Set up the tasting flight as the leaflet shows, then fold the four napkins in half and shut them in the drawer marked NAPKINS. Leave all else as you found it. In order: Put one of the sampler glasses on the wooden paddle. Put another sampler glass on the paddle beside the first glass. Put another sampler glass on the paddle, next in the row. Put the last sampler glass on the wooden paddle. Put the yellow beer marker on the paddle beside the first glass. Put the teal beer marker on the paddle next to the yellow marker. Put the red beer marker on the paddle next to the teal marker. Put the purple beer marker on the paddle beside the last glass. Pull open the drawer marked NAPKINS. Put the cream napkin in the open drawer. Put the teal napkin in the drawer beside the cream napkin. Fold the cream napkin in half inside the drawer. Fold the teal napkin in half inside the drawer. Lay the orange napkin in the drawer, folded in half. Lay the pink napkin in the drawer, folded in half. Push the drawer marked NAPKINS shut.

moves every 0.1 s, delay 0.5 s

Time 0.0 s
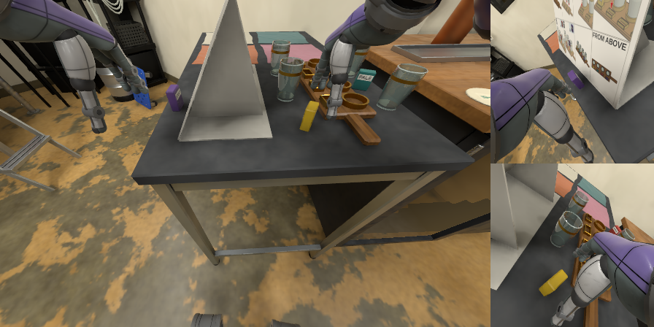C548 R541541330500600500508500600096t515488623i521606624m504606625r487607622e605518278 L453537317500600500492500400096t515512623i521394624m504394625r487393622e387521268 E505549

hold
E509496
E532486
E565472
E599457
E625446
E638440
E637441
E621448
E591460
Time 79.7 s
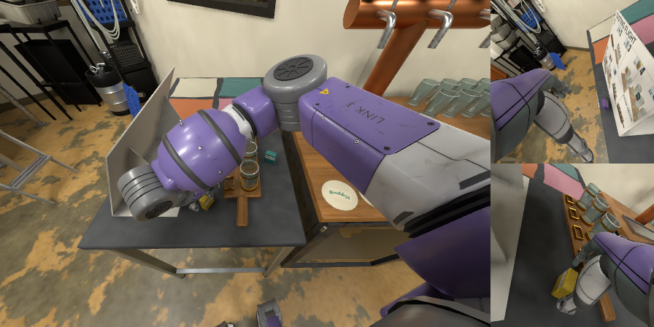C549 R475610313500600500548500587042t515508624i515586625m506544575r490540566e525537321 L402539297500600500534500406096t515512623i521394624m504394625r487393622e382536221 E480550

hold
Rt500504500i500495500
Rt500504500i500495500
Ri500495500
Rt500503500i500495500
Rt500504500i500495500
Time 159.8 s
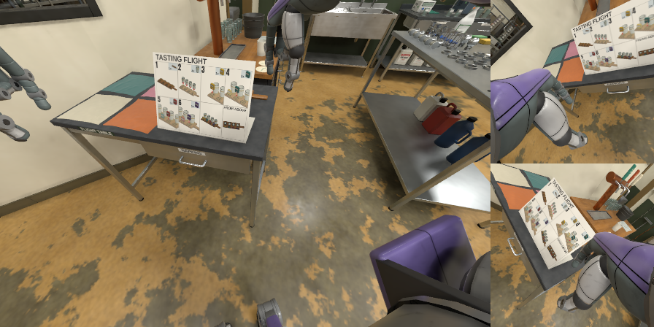C549 R520535337500600500466500594038t515510624i515583626m507544574r490540566e600508303 L429535304500600500534500406038t515490624i515417625m506457574r490460566e386521237 E480550

B505524484
B506526482
B506528481
B506530480
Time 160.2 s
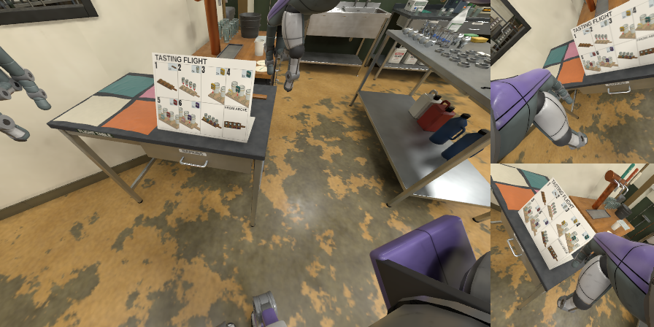C549 R520535337500600500466500594038t515510624i515583626m507544574r490540566e601508304 L429535304500600500534500406038t515490624i515417625m506457574r490460566e387521237 E480550

B507532479
B508534476
B508535476
B508536475
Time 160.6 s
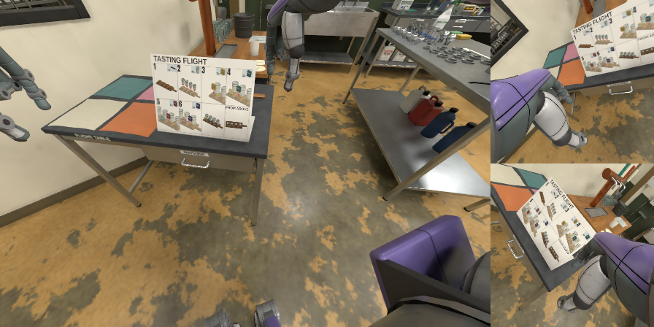C549 R520535337500600500466500594038t515510624i515583626m507544574r490540566e601508303 L429535304500600500534500406038t515490624i515417625m506457574r490460566e386521237 E480550

B508538474
B509539473
B509540473
B509541472
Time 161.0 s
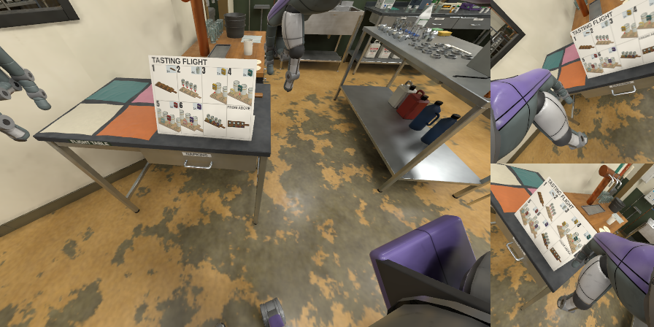C549 R520535337500600500466500594038t515510624i515583626m507544574r490540566e601508303 L429535304500600500534500406038t515490624i515417625m506457574r490460566e386521237 E480550

B509540472
B509541472
B510541472
B510542472
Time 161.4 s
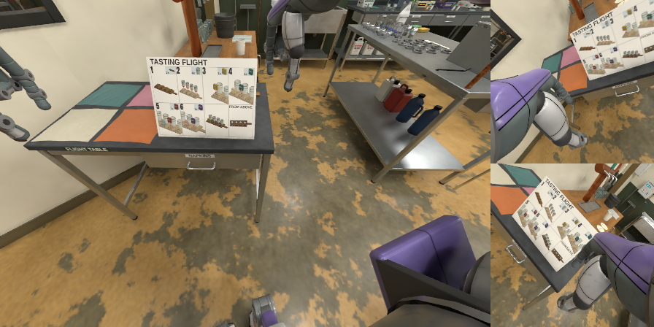C549 R520535337500600500466500594038t515510624i515583626m507544574r490540566e600508303 L429535304500600500534500406038t515490624i515417625m506457574r490460566e386521237 E480550

B509542472
B509542472
B509540472
B509539473
